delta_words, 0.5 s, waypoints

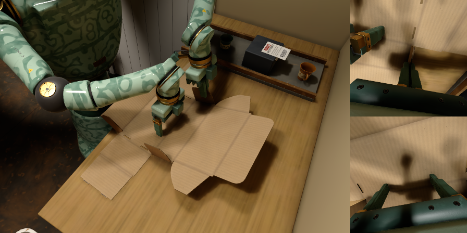R -20 655 461, 0 100 0, 56 0 83, 100. L 99 606 544, 18 98 -12, 57 0 82, 3. Base. Camera 669, 0 81 59, 100 0 0

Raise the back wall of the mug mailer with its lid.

R left 1 down 9 near 3 tipnear 2 cw 1 tipright 1 open 1 L left 18 up 7 away 11 tipnear 6 tipright 8 open 1 B500500500
